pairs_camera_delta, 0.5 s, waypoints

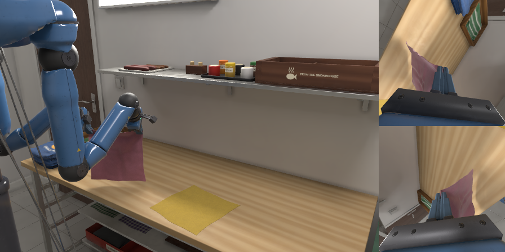R -226 23 1383, 4 52 86, -8 86 -51, 2. L -461 22 1415, 16 52 84, 9 -86 51, 2. Base. Camera 724, -2 -95 -30

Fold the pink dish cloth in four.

R: position x=+6 y=+9 z=+40 rotation rx=-3.6 ry=-0.1 rz=+0.2 grip=+3 | L: position x=+4 y=+9 z=+41 rotation rx=-3.5 ry=+0.0 rz=+0.3 grip=-2 | base forward=+0 left=+0 turn_left=+0.0
